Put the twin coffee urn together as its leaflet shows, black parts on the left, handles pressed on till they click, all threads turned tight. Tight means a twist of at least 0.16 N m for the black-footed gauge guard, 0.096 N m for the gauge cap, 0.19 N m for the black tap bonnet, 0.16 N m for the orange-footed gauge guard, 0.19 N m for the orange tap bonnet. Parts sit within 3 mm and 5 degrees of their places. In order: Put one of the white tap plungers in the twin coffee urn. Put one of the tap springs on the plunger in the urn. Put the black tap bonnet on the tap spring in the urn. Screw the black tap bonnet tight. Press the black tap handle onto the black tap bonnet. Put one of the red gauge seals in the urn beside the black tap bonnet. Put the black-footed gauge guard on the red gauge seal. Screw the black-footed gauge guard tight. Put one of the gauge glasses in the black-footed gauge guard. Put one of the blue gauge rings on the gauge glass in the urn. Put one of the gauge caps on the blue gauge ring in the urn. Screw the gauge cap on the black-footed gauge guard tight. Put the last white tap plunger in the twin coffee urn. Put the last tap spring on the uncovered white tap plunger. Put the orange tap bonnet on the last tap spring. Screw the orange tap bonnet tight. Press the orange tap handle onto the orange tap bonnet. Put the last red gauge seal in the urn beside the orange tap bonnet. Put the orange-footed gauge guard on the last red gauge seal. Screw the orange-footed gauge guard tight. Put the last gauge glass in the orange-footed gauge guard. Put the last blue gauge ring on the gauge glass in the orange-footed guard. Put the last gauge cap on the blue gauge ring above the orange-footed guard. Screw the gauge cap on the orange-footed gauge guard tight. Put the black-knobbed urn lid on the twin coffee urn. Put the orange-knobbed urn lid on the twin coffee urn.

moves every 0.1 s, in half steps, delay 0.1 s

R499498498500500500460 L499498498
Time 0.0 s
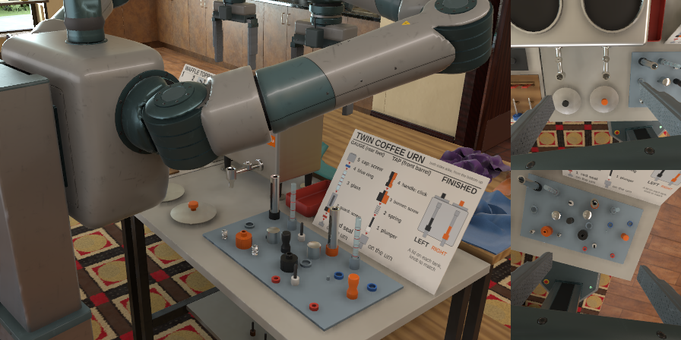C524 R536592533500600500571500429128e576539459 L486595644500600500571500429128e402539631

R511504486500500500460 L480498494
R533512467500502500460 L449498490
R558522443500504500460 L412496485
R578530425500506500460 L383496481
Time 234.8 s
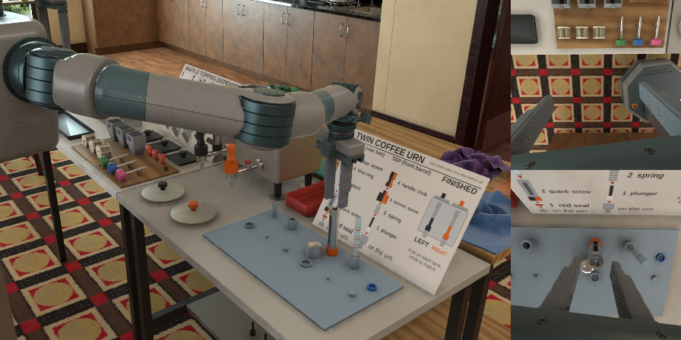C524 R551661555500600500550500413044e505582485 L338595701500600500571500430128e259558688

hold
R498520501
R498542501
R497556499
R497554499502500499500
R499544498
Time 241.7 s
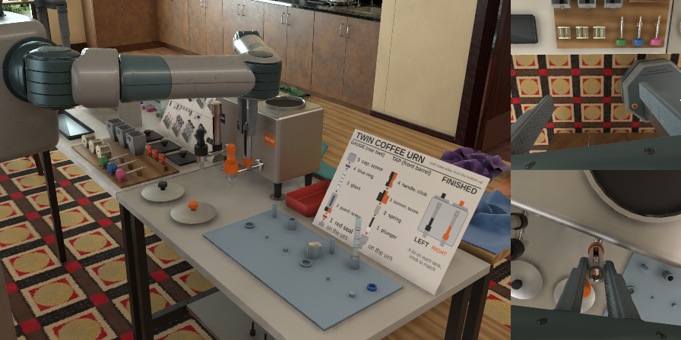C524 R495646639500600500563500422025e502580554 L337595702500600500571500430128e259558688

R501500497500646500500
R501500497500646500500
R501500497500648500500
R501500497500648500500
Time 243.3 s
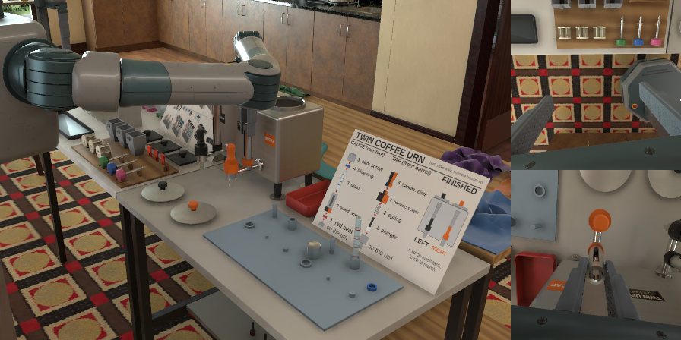C524 R495647639500600500450500587025e501586554 L337595702500600500571500430128e259558688

R500500496500648500500
R500500496500648500500
R500500496500642500500
R500500496500604500500
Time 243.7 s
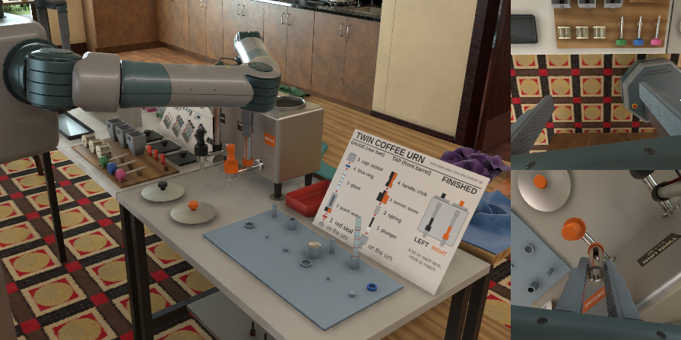C524 R495647639499600500533500594025e501587554 L337595702500600500571500430128e259559688

R500500496500554500510
R498500496500480500500e502478504
R499498498500418500500
R499496498500376500500
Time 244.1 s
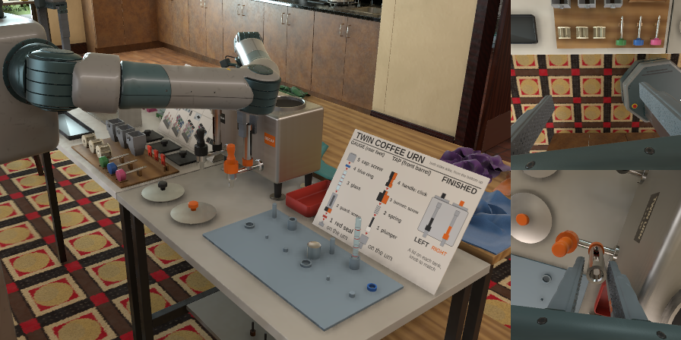C524 R495647639499600500567500574035e501588554 L338595702500600500571500430128e259559688

R499498498500360500500
R499496498501354502500
R499498498501352502500
R500498496503352501500
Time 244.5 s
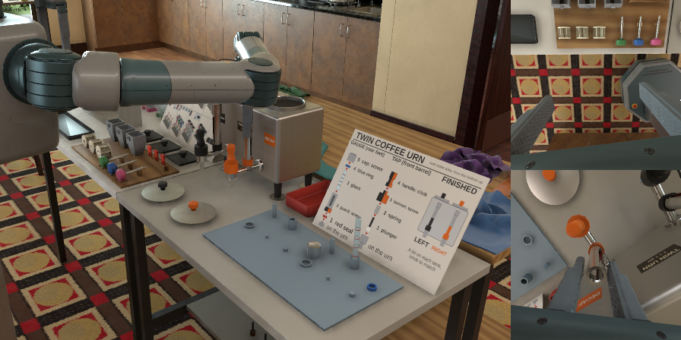C524 R495647639499600499487501599035e501584554 L337595702500600500571500430128e259559688

R500498496502352499500
R500498496502352499500
R501498497500352500500
R501498497500352500500
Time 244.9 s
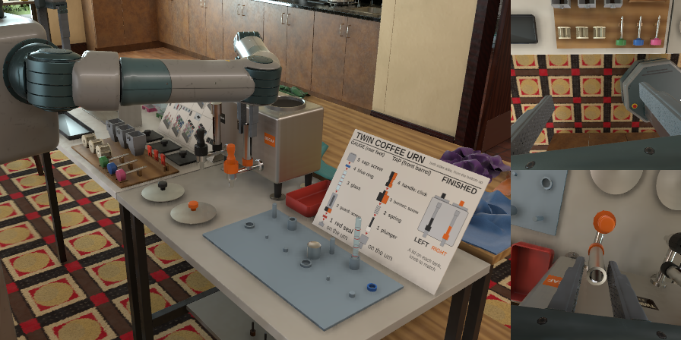C524 R495647639500600499417500555035e502582554 L337595702500600500571500430128e259559688

R499498498500354500500
R499498498501354502500
R499498498501352502500
R501498497501352502500e500488500
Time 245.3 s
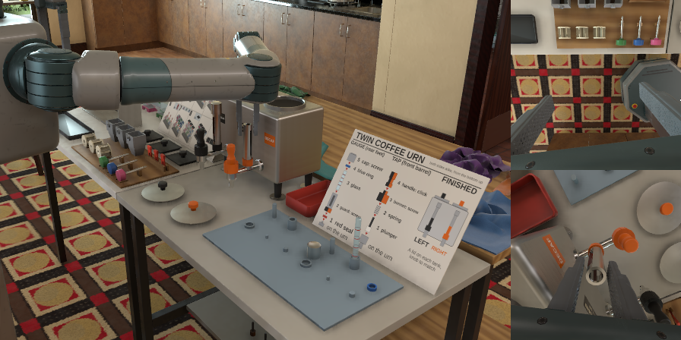C524 R495647639500600499403500474035e502581554 L337595702500600500571500430128e259559688

R500498496502352499500
R500498496502352499500
R498498496500352500500
R499498498500352500500
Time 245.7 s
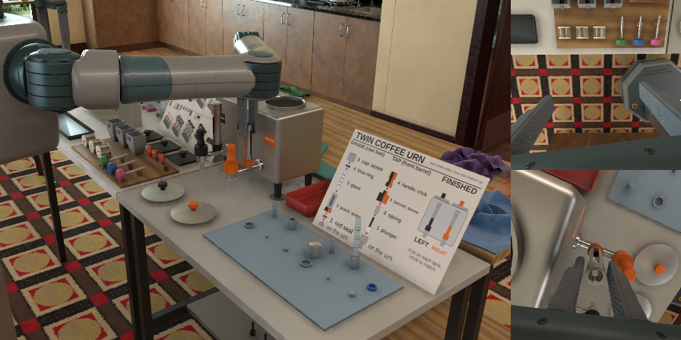C524 R495647639500600500457500410035e502579554 L337595702500600500571500430128e259559688

R499498498500352500500
R501498497500352500500
R501498497500354500500
R501498497500356500500
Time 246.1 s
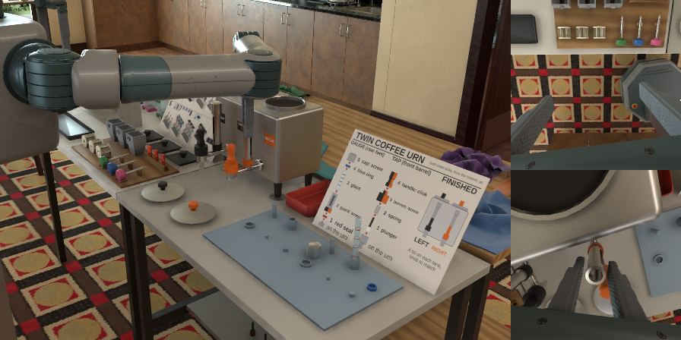C524 R495647639500600500540500408035e502579554 L337595702500600500571500430128e259559688

R498498496500392500500
R498498496500436500500
hold
hold
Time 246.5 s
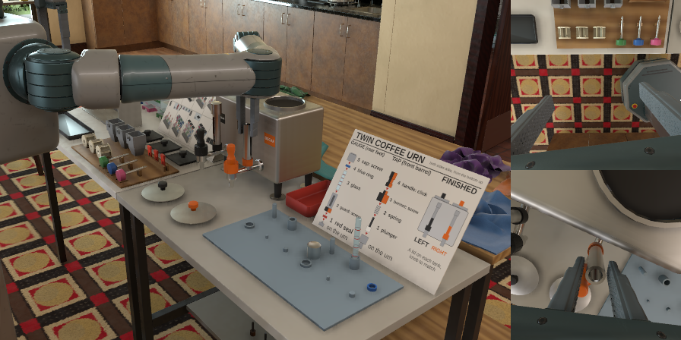C524 R495647639500600500583500445035e502579554 L337595702500600500571500430128e259559688

hold
hold
R501498497500500500465
hold
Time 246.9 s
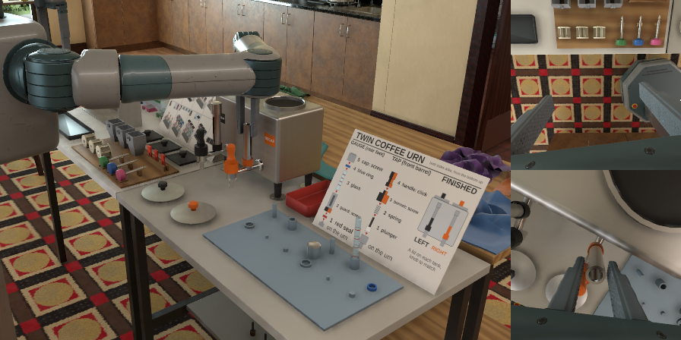C524 R495647639500600500584500446025e502579554 L337595702500600500571500430128e259559688

hold
hold
R501498497500518500500
R501498497500562500500
R501498497500606500500
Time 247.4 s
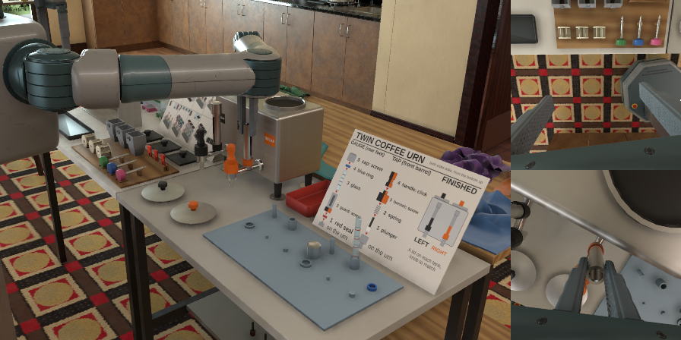C524 R495647639500600500583500445025e502579554 L337595702500600500571500430128e259559688

R501498497500634500500
R501498497500644500500
R500498496500648500500
R500498496500648500500
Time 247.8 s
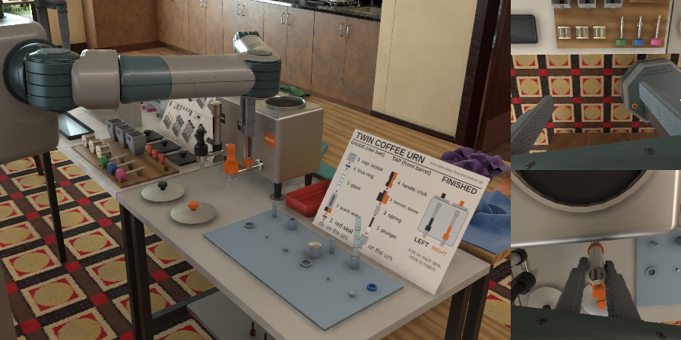C524 R495647639500600500521500402025e502580554 L337595702500600500571500430128e259559688

R500498496500648500500
R500498496500648500500e498500505
R500498496500648500500
R500498496500648500500
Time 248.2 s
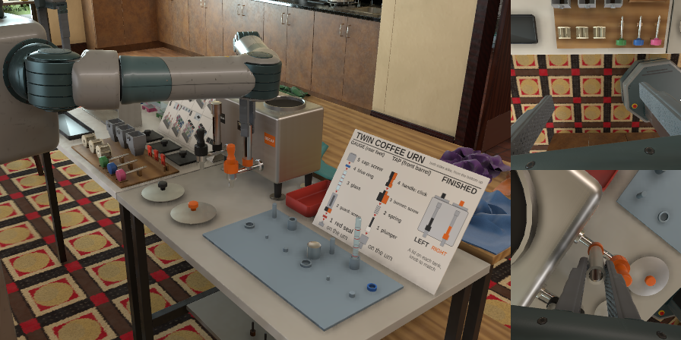C524 R495647639500600500439500420025e502580554 L337595702500600500571500430128e259558688

R500498496500648500500
R500498496500648500500
R500498496498648501500
R500498496498648501500
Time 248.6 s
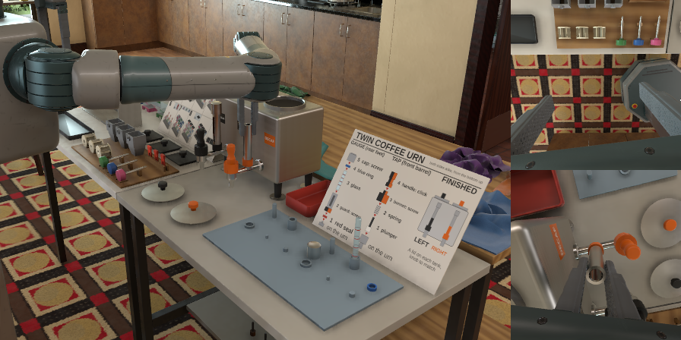C524 R495647639500600500400500494025e502581554 L337595702500600500571500430128e259558688

R500498496498648501500
R500498496498648501500
R500498496498648501500
R500498496498648501500
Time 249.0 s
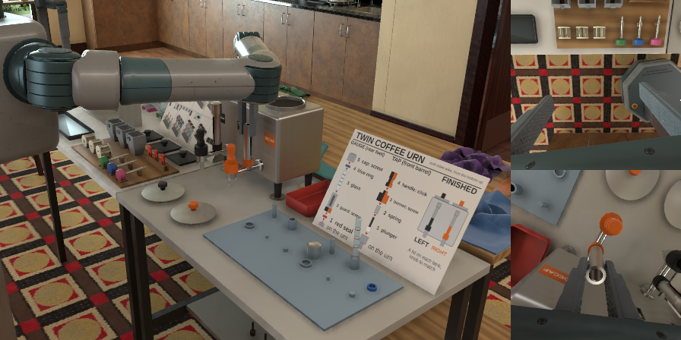C524 R495647639500600500430500571025e502583554 L337595702500600500571500430128e259558688

R500498496498648501500
R498498496500648500500
R498498496500648500500
R498498496501648502500e499502503
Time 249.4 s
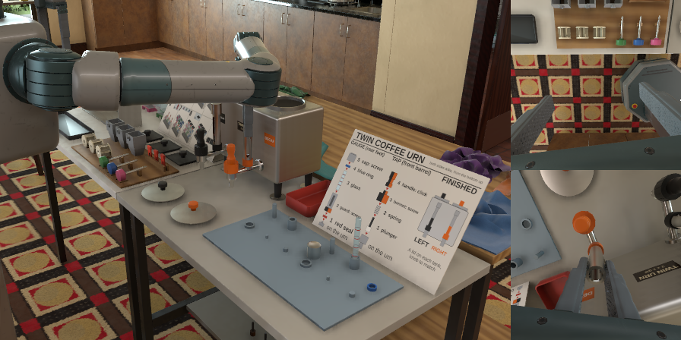C524 R495647639500600500497500600025e502584554 L337595702500600500571500430128e259558688

R498498496501632502500
R498498496501590502500
R498498496501532502510
R498498496501460502500
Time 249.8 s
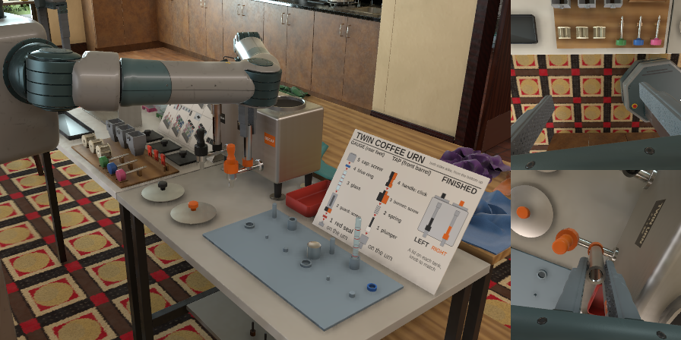C524 R495647639500600500566500575025e502584554 L338595702500600500571500430128e259558688

R500498496501404502500
R501498497500370500500
R501498497500358500500
R499498498502354499500
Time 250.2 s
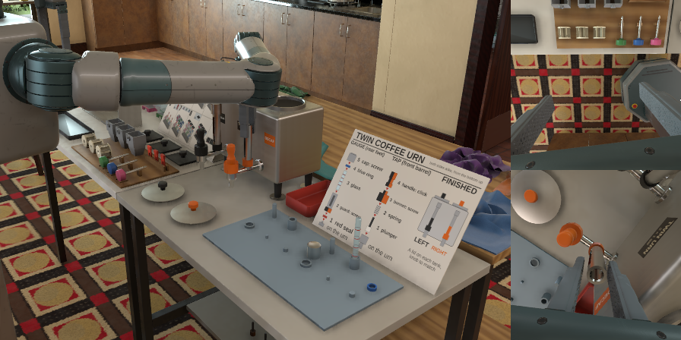C524 R495647639499600500523500597035e502583554 L337595702500600500571500430128e259558688

R499498498502352499500
R500498496502352499500
R500498496500352500500
R500498496500352500500
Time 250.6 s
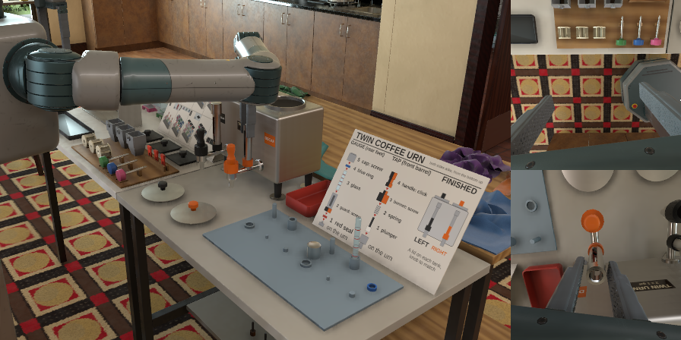C524 R495647639500600500442500581035e502582554 L337595702500600500571500430128e259558688

R499498498500352500500
R499498498500352500500
R499498498501352502500
R501498497501352502500
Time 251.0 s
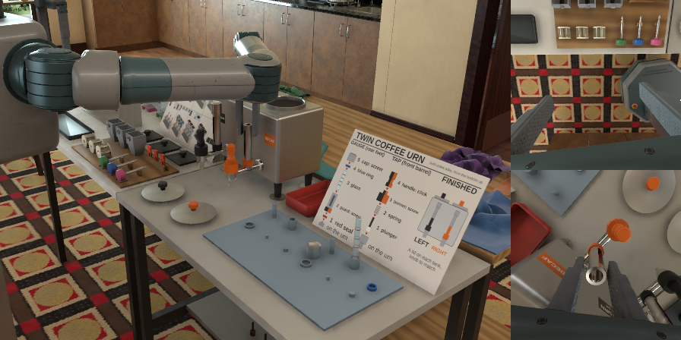C524 R495647639500600499402500520035e502581554 L337595702500600500571500430128e259558688

R501498497501354502500
R501498497502354499500
R500498496502352499500
R500498496502352499500
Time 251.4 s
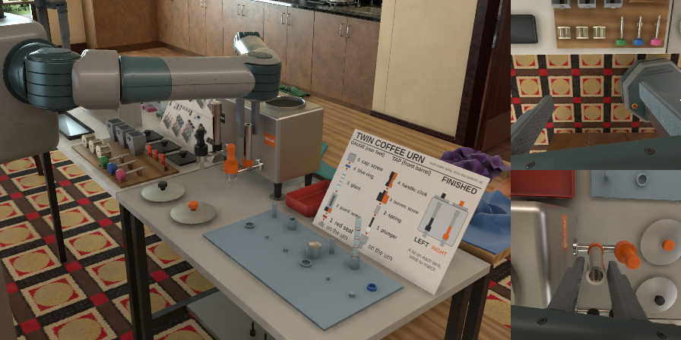C524 R495647639500600500427500431035e502580554 L337595702500600500571500430128e259558688

R501498497500352500500
R499498498500352500500
R499498498500352500500
R499498498500352500500
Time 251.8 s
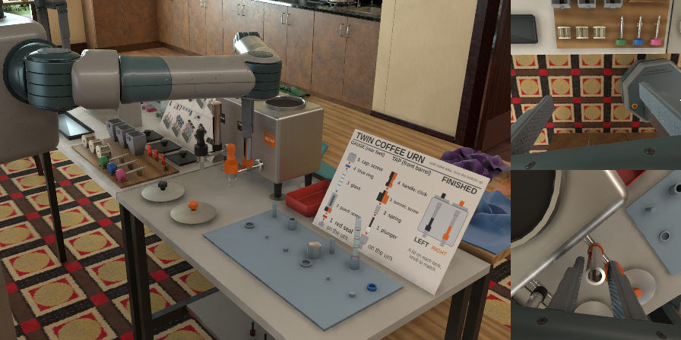C524 R495647639500600500494500400035e502580554 L337595702500600500571500430128e259558688

R501498497500352500500
R500498496500364500500
R498498496500406500500
R498498496500450500500
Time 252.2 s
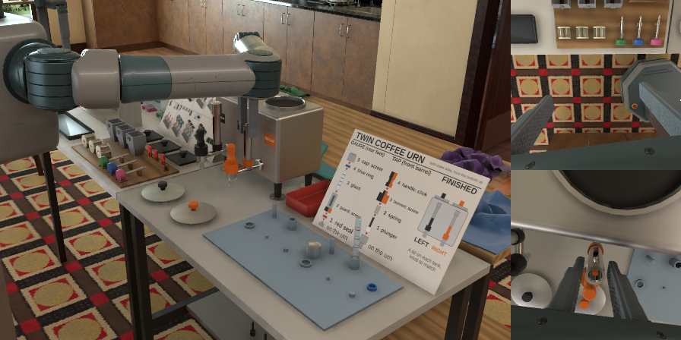C524 R495647639500600500576500435035e502579554 L337595702500600500571500430128e259558688

hold
hold
hold
R501498497502500499465
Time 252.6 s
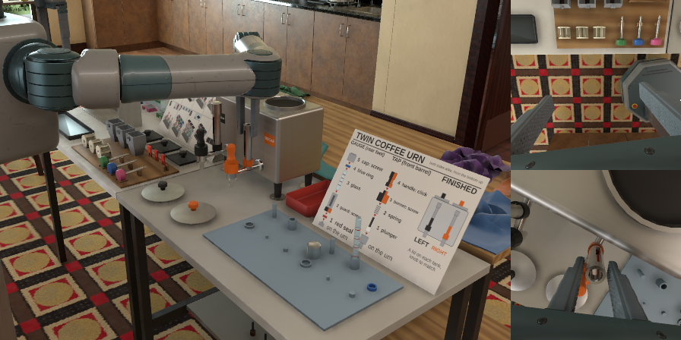C524 R495647639500600500584500446035e502579554 L337595702500600500571500430128e259558688

hold
hold
hold
hold
R501498497500530500500
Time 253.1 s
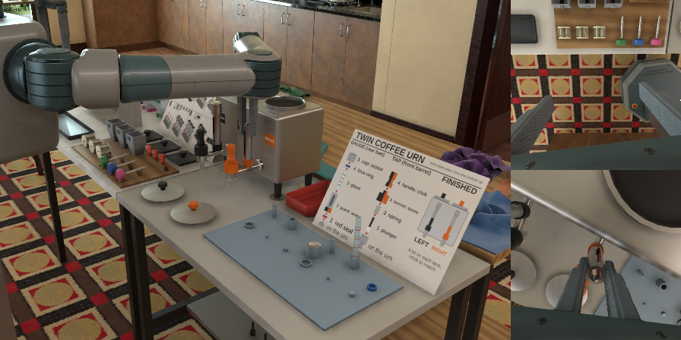C524 R495647639500600500584500446024e502579554 L337595702500600500571500430128e259558688

R501498497500576500500
R501498497500616500500
R500498496500638500500e498502505
R500498496500644500500
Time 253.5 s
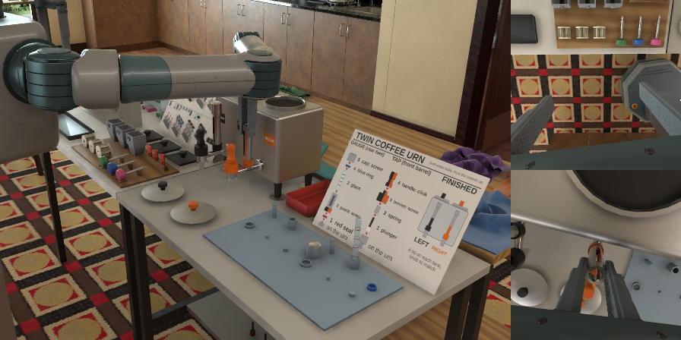C524 R495647639500600500553500415024e502580554 L337595702500600500571500430128e259558688

R500498496500648500500
R500498496500648500500
R500498496500648500500
R500498496500648500500
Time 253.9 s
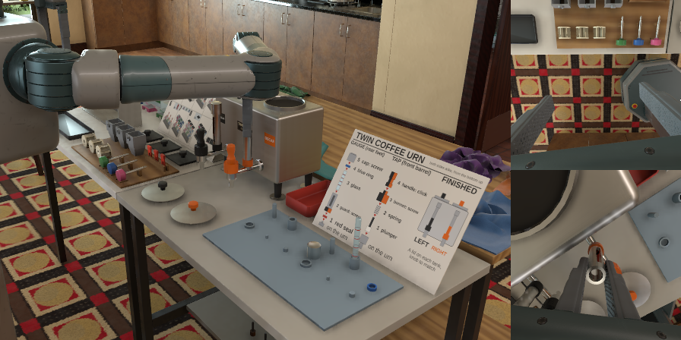C524 R495647639500600500472500404024e502580554 L337595702500600500571500430128e259558688

R500498496500648500500
R500498496500648500500
R500498496500648500500e498502505
R500498496500648500500
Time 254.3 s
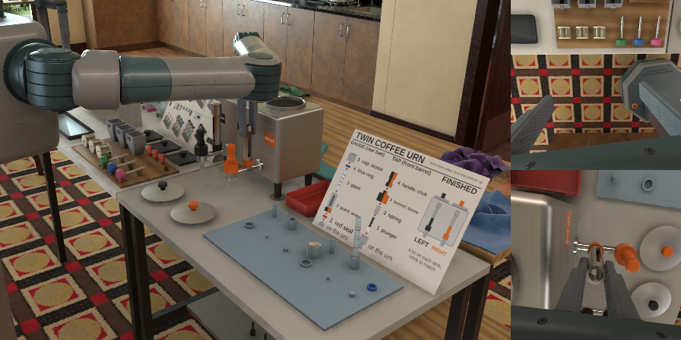C524 R495647639500600500414500449024e502581554 L337595702500600500571500430128e259558688

R500498496500648500500
R500498496498648501500
R500498496498648501500
R500498496500648500500
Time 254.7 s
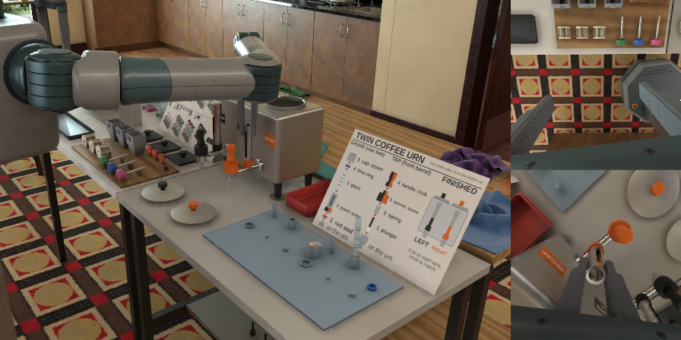C524 R495647639500600500405500532024e502582554 L337595702500600500571500430128e259559688

R500498496500648500500
R500498496500648500500
R500498496500648500500
R500498496500648500500
